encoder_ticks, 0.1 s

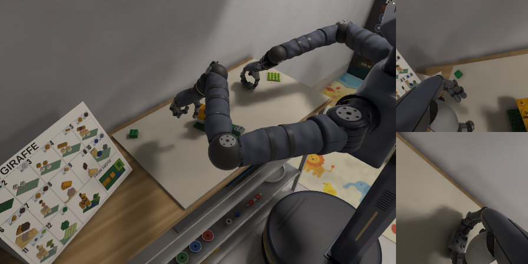R joints 84 33 -97 99 46 -69 78, 599 -102 28, 0 0 -100, 100 -2 0, 38, tips 15 22 124, 23 75 125, 6 75 125, -10 40 66, -21 39 60. L joints 86 61 -82 108 53 -89 81, 568 340 131, 0 0 -100, -82 -57 0, 44, tips 15 -17 124, 24 -76 126, 6 -76 125, -10 -41 66, -21 -39 59. Torso joints 572. Camera -72 937 889, 50 -51 -70, -71 -70 0
2998,2424,944,3173,2572,1262,2933,38,15,22,124,23,75,125,6,75,125,-10,40,66,-21,39,60,3024,2742,1112,3277,2646,1040,2965,44,15,-17,124,24,-76,126,6,-76,125,-10,-41,66,-21,-39,59,572

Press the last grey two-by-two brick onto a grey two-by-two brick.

2996,2424,944,3173,2571,1264,2933,31,15,24,124,23,71,125,6,71,125,-10,40,67,-21,39,59,3024,2741,1112,3276,2646,1040,2965,44,15,-18,124,24,-76,126,6,-75,125,-10,-41,66,-21,-39,59,571
